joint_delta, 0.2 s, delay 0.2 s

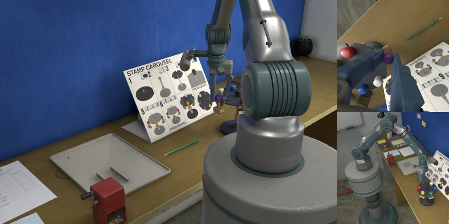R joints 30 44 99 -1 37 17, 525 -282 175, -1 0 -100, 72 69 -1, 24. Torso joints 260. Base. Camera -465 636 755, 74 -52 -43, -58 -81 -1

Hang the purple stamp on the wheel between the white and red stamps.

R526512480506505454476 B500500500
